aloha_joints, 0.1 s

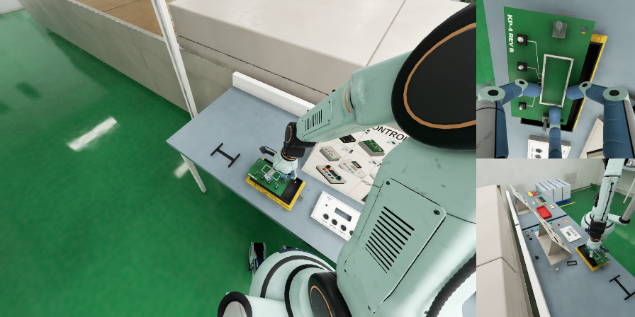R joints -11 19 128 6 28 56, 345 92 908, -4 7 -100, 63 -77 -8, 37, tips 0 -32 133, 22 13 132, -19 9 131. Torso joints 285. Base. Camera 39 219 1520, 51 6 -86, 12 -99 0
[-0.198, 0.328, 2.227, 0.109, 0.495, 0.986, 0.26, 0.000, -0.032, 0.133, 0.022, 0.013, 0.132, -0.019, 0.009, 0.131, 0.285, 0.000, 0.000, 0.000]

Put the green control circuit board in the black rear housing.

[-0.136, 0.344, 2.238, 0.144, 0.481, 0.898, 0.15, 0.000, -0.027, 0.131, 0.019, 0.008, 0.130, -0.018, 0.009, 0.131, 0.285, 0.000, 0.000, 0.000]
